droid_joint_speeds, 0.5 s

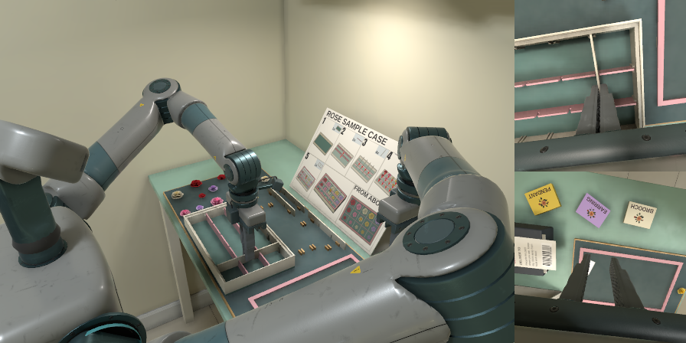R joints 131 36 -126 92 -58 81 -39, 627 -256 173, 1 0 -100, -99 13 0, 34. L joints 113 27 -107 122 -76 75 82, 475 82 47, 0 0 -100, -14 -99 0, 2. Torso joints 529. Base. Camera 76 -582 727, 48 73 -49, 82 -57 -5

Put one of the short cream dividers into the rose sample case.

[0.00, 0.00, 0.00, 0.00, 0.00, 0.00, 0.00, 0.74, -0.02, 0.00, -0.01, 0.00, -0.03, -0.01, 0.01, 0.83, 0.000, 0.000, 0.000, 0.000]
